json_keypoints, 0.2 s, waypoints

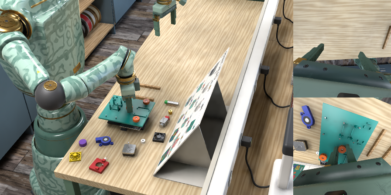R 440 -151 73, 0 0 -100, -48 88 0, 24. L 432 317 151, 1 0 -100, -29 -96 0, 110. Base. Camera 973 -1252 1055, -31 73 -61, 94 34 -6
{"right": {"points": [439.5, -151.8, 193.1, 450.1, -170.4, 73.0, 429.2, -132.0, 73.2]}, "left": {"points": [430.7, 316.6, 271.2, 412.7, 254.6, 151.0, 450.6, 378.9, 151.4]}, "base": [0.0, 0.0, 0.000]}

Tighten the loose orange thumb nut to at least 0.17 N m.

{"right": {"points": [439.9, -151.9, 193.7, 440.7, -167.5, 73.7, 439.8, -135.4, 73.8]}, "left": {"points": [431.0, 316.9, 270.8, 412.9, 254.8, 150.7, 450.9, 379.1, 151.0]}, "base": [0.0, -0.1, 0.000]}
